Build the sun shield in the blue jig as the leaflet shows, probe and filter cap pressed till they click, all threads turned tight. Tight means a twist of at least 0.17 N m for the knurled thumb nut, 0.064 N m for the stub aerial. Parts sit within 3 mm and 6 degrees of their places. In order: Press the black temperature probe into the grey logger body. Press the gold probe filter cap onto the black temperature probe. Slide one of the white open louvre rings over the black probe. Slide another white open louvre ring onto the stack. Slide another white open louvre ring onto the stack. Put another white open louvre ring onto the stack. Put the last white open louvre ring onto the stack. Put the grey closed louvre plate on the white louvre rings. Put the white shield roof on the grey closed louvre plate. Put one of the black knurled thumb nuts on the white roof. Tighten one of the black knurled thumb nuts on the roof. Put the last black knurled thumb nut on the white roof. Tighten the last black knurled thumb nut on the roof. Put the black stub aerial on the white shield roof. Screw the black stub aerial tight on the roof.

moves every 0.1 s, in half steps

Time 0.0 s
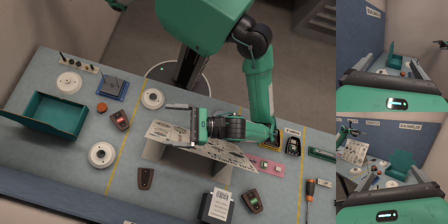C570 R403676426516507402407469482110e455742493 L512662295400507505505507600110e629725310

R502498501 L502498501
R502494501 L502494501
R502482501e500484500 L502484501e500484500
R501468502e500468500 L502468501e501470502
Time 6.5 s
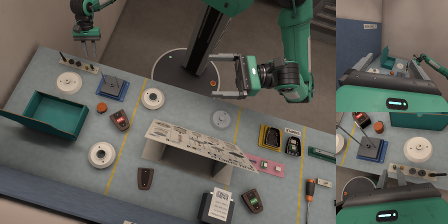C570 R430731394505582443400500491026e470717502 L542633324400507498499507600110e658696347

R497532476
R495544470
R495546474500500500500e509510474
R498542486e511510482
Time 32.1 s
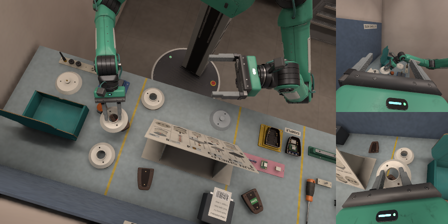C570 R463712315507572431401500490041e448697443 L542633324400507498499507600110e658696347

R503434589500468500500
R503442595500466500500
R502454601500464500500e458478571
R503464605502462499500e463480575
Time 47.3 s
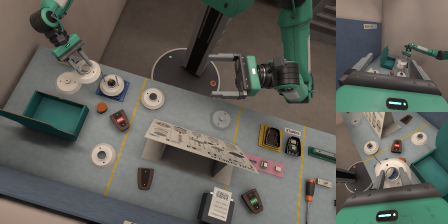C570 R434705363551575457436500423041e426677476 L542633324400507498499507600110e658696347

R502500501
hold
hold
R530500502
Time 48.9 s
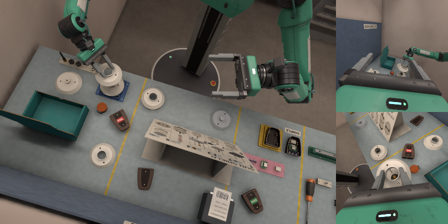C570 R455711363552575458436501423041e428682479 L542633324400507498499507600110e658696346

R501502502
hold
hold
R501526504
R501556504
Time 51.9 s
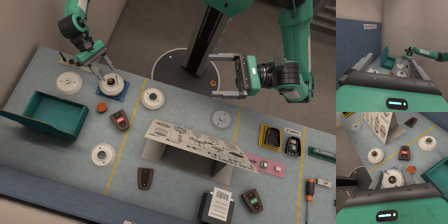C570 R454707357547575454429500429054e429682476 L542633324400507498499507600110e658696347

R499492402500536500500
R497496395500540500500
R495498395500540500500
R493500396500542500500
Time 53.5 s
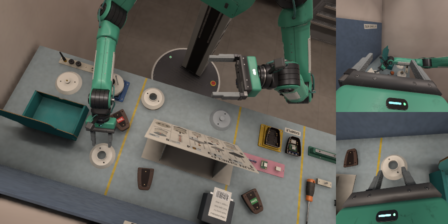C570 R450735291494575434400500509054e459689420 L542633323400507498499507600110e658696347

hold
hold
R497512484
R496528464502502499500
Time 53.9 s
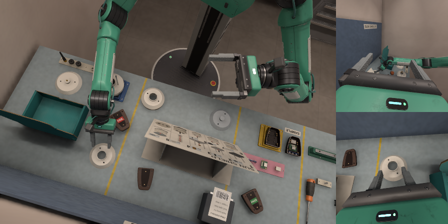C570 R450736290494575434400500510054e460688419 L542633324400507498499507600110e658696347

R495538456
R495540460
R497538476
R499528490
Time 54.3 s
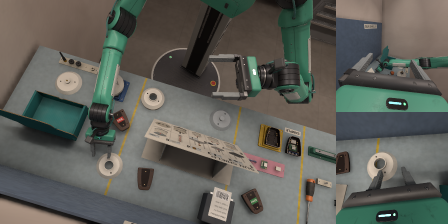C570 R449746281494576435401500510054e470683406 L542633323400507498499507600110e658696347

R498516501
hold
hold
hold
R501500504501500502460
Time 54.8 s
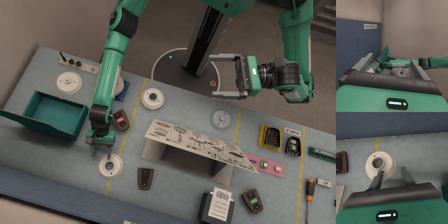C570 R448747280494576435401500510054e472682404 L542633323400507498499507600110e658696347

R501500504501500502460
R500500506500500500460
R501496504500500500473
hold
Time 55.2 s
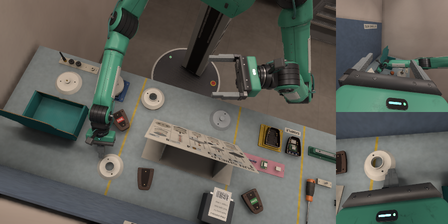C570 R448747280493576435401500510000e472682404 L542633323400507498499507600110e658696347

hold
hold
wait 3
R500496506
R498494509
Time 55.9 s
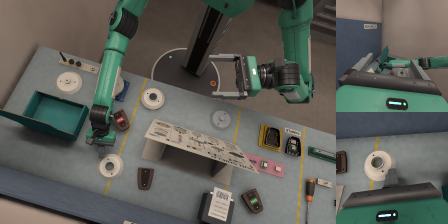C570 R448747280493576435401500510000e472681404 L542633323400507498499507600110e658696347

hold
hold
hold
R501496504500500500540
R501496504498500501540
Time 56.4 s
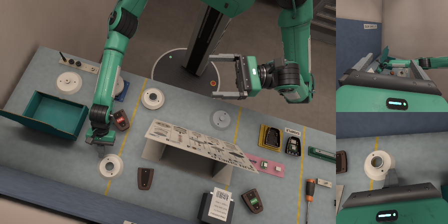C570 R448747281493576435401500510006e471682405 L542633323400507498499507600110e658696347

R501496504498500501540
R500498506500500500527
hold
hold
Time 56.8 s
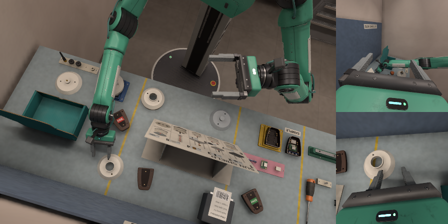C570 R448747281493576435401500510054e471682405 L542633323400507498499507600110e658696347

R501496504
hold
R501494504
R500482506
R500468508
R501464516
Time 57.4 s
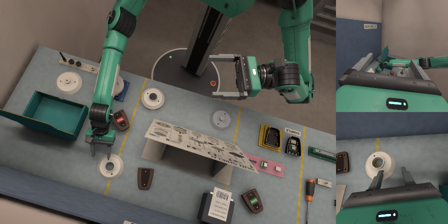C570 R448744281493576435401500510054e469682407 L542633323400507498499507600110e658696347

R503466524e477518529
R504468536
R506470542
R503474541
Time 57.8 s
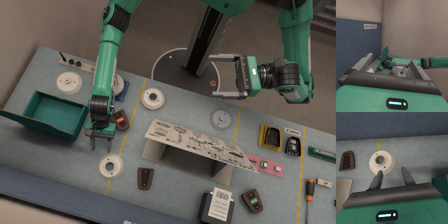C570 R449738287493576435401499510054e462687415 L542633323400507498499507600110e658696347

R504480534
R504486520
hold
hold
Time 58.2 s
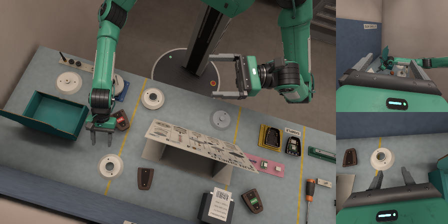C570 R450735291493576435401500510054e459689420 L542633324400507498499507600110e658696347

R501498502
hold
hold
B502504500
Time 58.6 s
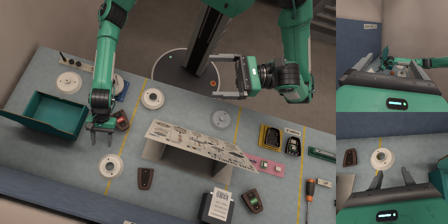C570 R450735291493576435401500510054e459689420 L542633323400507498499507600110e658696347

B509514500
B517526500
R505500494500500500500 B521532500
B518529500
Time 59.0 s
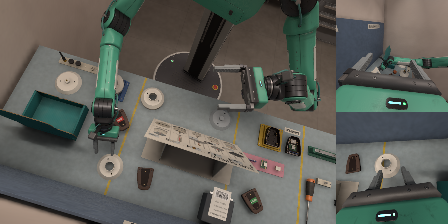C570 R455736279493576435401500510054e464689410 L547633311400507498498506600110e662696337

B511517500
hold
hold
hold
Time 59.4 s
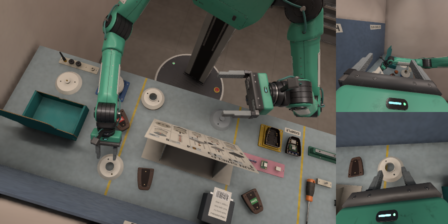C570 R456735278493575435401500510054e465690407 L548632311400507498499507600110e664696332

hold
hold
hold
hold
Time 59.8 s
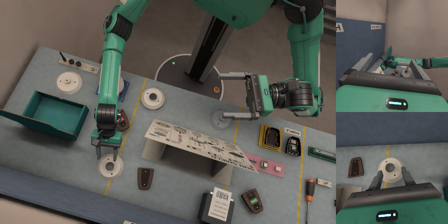C570 R457735277493576435401500510054e465689406 L549633309400507498499506600110e664696333

R498496507
hold
hold
R506514486
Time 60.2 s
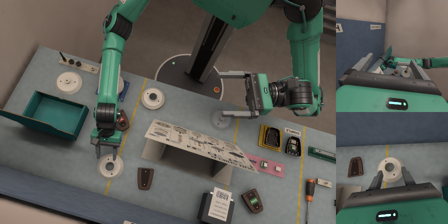C570 R456735277493576435401500510054e465689406 L549633310400507498499507600110e664696333

R510528470500502500500
R512538463
R509540468500502500500
R505536480
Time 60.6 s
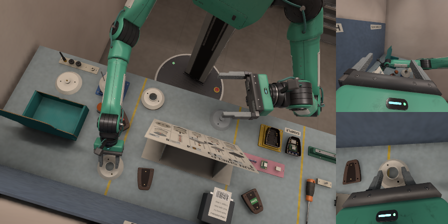C570 R458744269493576435401500511054e473687398 L549633309400507498499507600110e664696333

R502528491
R498516501
hold
hold
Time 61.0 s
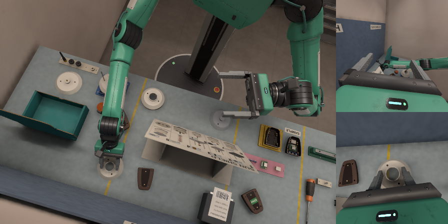C570 R458747268492575435401500511054e476686395 L549633310400507498499507600110e664696333

hold
R501500504500502500460
R501500504500500500460
R501500504499500498460
R499500504499500498490
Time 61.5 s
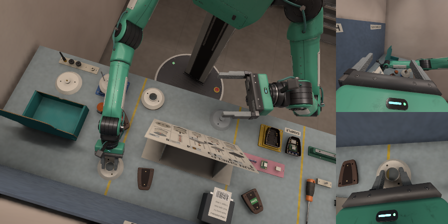C570 R458747268492575435401500512041e476686395 L549633309400507498499507600110e664696333

R499502504500500500490
R499502504500500500490
hold
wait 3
R500474506
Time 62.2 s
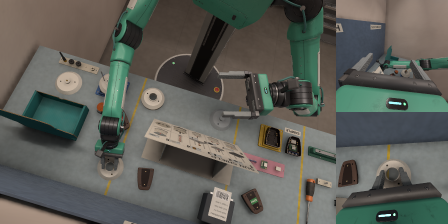C570 R458747268492575435401500512041e476686395 L549633309400507498499507600110e664696333

R500448506
R499428511499498498500
R498430523500496500500
R496440543500492500500
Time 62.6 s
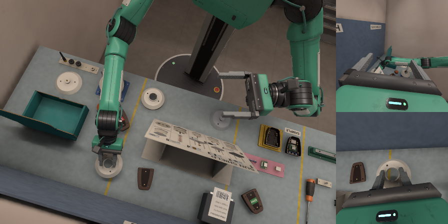C570 R458733271493575435401500510041e470686399 L549633309400507498499507600110e664696333

R495454562500488500500
R493460583499484498500
R492458600499480498500
R492456609500478500500
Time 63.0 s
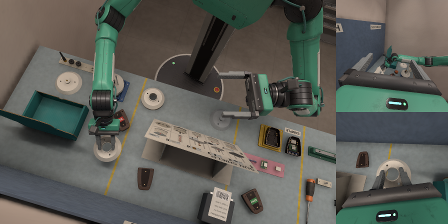C570 R457725289501575434400500499041e457689415 L549633309400507498499507600110e664696333

R492456610500476500500
R492456610499476498500e448500594
R492456609499476498500
R490456609500476500500
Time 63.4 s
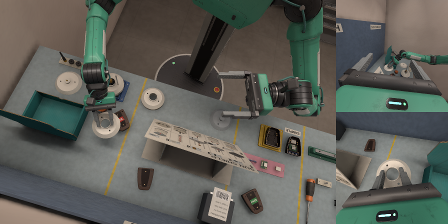C570 R455716311512575435402500482041e445689436 L549633309400507498499507600110e664696333

R486460608500474500500
R480464610499470498500
R474466610499468498500
R467468609500464500500
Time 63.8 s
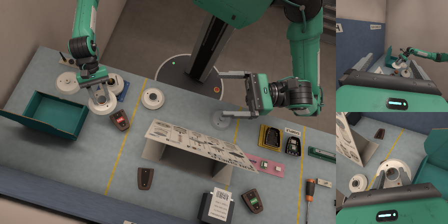C570 R451709333525576439407500462041e436683456 L549633310400507498499507600110e664696333

R464474604500462500500
R458480598500460500500
R453484591500460500500
R450490579500460500500
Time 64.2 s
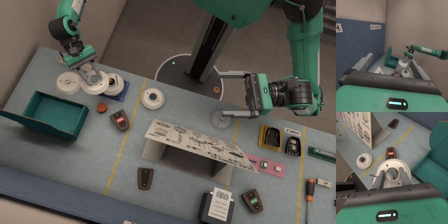C570 R443705351539576448419500441041e432675471 L549633310400507498499507600110e664696333

R453494568499464498500
R463498552499470498500
R473498537500478500500
R485498521
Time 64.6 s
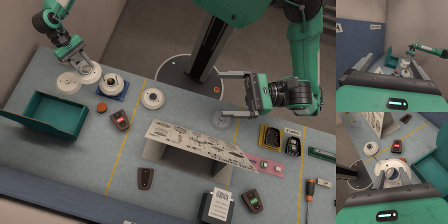C570 R434705363550576458435501424041e430672475 L548633310400507498499507600110e664696333

hold
hold
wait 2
R502498499
R503500497
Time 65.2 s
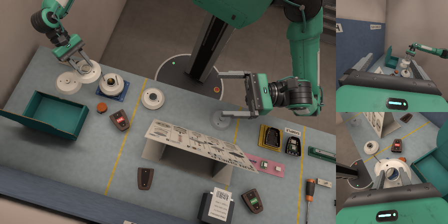C570 R434705363550576458435501424041e430672476 L548633310400507498499507600110e664696333

R503500497
hold
hold
R507498502
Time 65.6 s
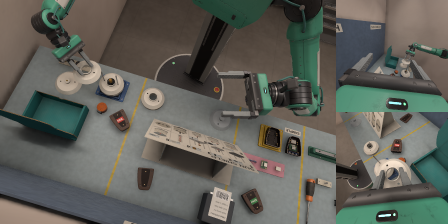C570 R434705362550576458435501424041e430672475 L548633310400507498499507600110e664696333

R530498504
R556500505
R578502504501498502500
R585500505
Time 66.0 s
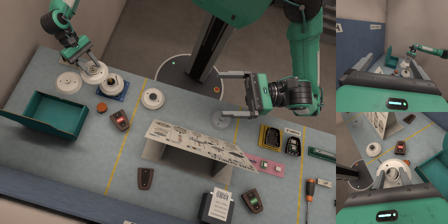C570 R444706363550576458435501424041e431673477 L548633310400507498499507600110e664696333

R574500504502500499500
R553500503
R528498502
R509500504
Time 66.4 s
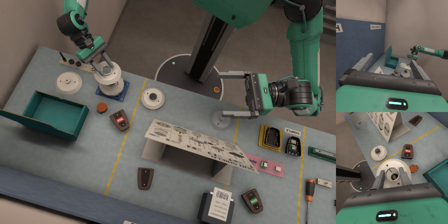C570 R455706363550576459435501424041e431674478 L549633310400507498499507600110e664696333

R503506503
R501514502
R502518501
R501518502
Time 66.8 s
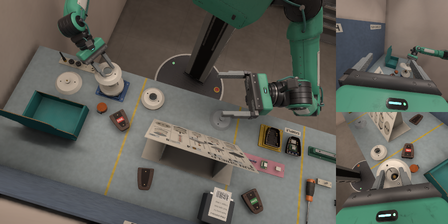C570 R455708363550576459435501424041e432675478 L548633310400507498499507600110e664696333

R501510502
hold
hold
hold
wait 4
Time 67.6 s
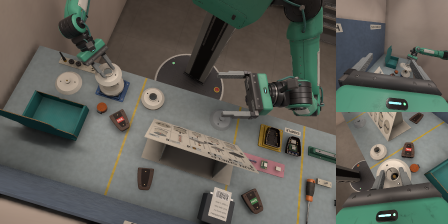C570 R455710363550576459435501424041e432675478 L548633310400507498499507600110e664696333

R501522502
R501548502
R501566504
R501568504
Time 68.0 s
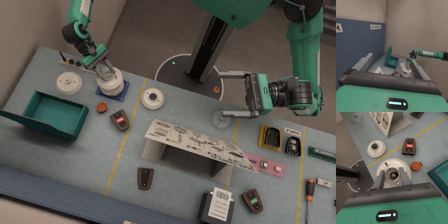C570 R455721364550576459435501424041e434678479 L549633310400507498499507600110e664696333

R502558501
R502546501
R501534502
R501524504
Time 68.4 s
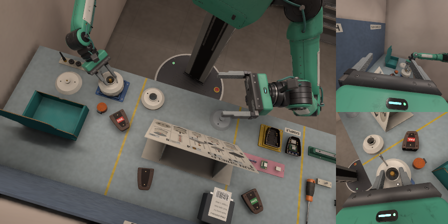C570 R455730364550576459435501424041e436682478 L548633310400507498499507600110e664696332

R502512501
hold
hold
hold
R502502501500500500510 L489528514500504494460
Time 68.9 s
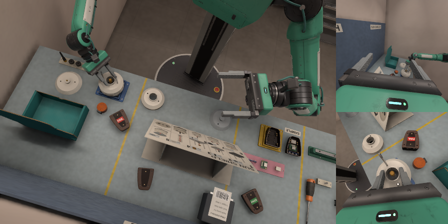C570 R455731364550576459435501424041e436682479 L549633310400507498499507600110e664696333

R499498504500500500509 L477560528502506485460
R485480515 L467586539502508477460
R470456527 L463598544500512473467
R460434535 L460602549499514473500
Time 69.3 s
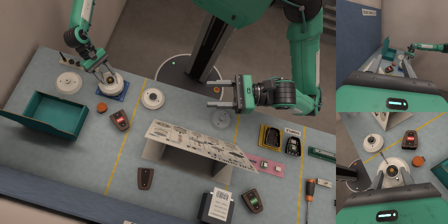C570 R452727366550576459435501424050e435679481 L542649316402521504506506600054e664697334

R459430539 L459602552498512471500
R464438540500508500500 L459600552499512469500
R470452540502520501500 L458598550499514467500
R479468535502530501500 L456596550497516468500
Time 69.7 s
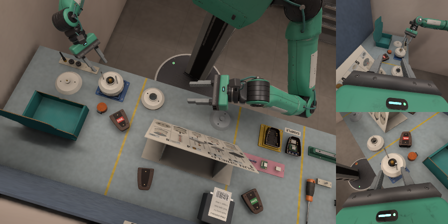C570 R444715374547577456430501428050e432670490 L532671326410542513516504599054e659699333

R486480531502534501500 L457596552495516468500
R492486529502538501500 L459598552495514468500e438518495
R492486531503538503500 L462600549494512471500
R492486531502538501500 L465600544494512473500
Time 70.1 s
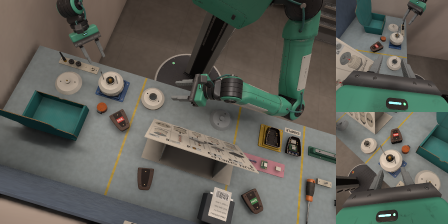C570 R441711380532578447414501449050e432659502 L523692337423561520527502596054e647702332

R491486532502538501500 L468602541495512474500
R491486532502540501500 L471604537493512477500
R491486532502540501500 L474606533494510479500
R493486533504538501500 L475604530494510481500
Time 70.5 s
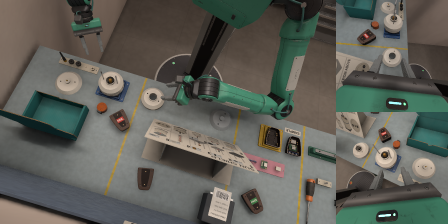C570 R439709387516579441403500475050e433646510 L516714345437574523535501594054e638706334

R493488533504538501500 L477598529494510481500
R491488534504538501500 L482578524494508485500
R491488534504538501500 L488554516495504489500
R491486534504538499500 L496528509
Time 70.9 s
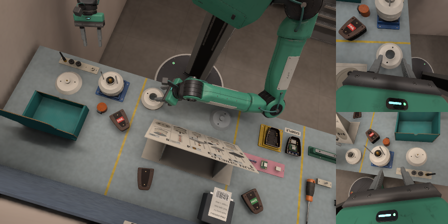C570 R436706394499581441400500502050e434634514 L511731350447581524541500591054e631709336

R492486531502536499500
R495488526502530499500
R497492520502522499500
hold
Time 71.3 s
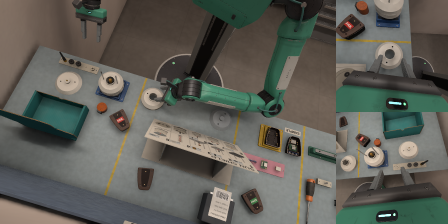C570 R435704399487581444403500523050e435626516 L511732350448582523541500591054e631709336

R501498504
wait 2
L502498501
hold
L502498501
R504500501 L504498501
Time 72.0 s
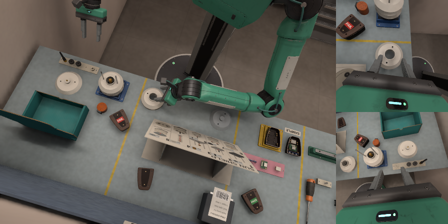C570 R434704399486582444403501524050e435625516 L511732350448582523541500591054e631709336

hold
hold
hold
L488510503
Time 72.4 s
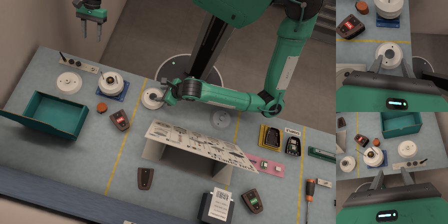C570 R435704399486582444403501524050e435626516 L511732350448582523541500591054e631709336

L473526506
L466536506e468516520
L472538504498498501500
L483536505
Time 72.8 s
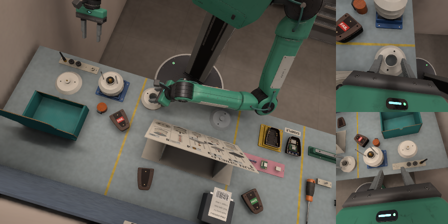C570 R434704399486582444403501524050e435626516 L504740351448582523540500592054e625712340

L493526504
R504496501 L499514502
L501504502
hold
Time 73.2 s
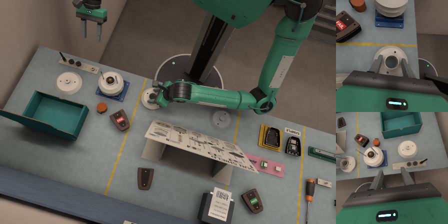C570 R435704399486582444403501524050e435626516 L503743351447582522540501592054e625713341

hold
L504498499500500500460
L504498499500500500460
L502498499500500500460
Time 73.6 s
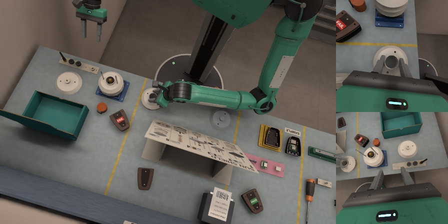C570 R435704399486582444403501524050e435626516 L504743351448582522540501592041e625713341

L502498501501500502490
L502498501501500502490
L502498501500500500490
hold
